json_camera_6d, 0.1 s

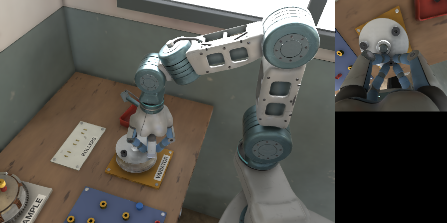R -48 102 874, -5 72 69, 100 -1 9, 19, tips 0 -18 156, 19 0 156, 0 19 157, -18 0 156. Camera 764, 5 -72 -69
{"arm": {"position": [-0.048, 0.102, 0.874], "rotation": [-0.069, -0.693, 0.717, 0.996, -0.009, 0.087], "gripper": 0.019, "thumb": [0.000, -0.018, 0.156], "index": [0.019, 0.000, 0.156], "middle": [0.000, 0.019, 0.157], "ring": [-0.018, 0.000, 0.156]}}

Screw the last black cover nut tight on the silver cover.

{"arm": {"position": [-0.047, 0.100, 0.872], "rotation": [-0.073, -0.694, 0.717, 0.996, -0.012, 0.089], "gripper": 0.020, "thumb": [0.000, -0.019, 0.156], "index": [0.021, 0.000, 0.156], "middle": [0.000, 0.019, 0.156], "ring": [-0.019, 0.000, 0.156]}}
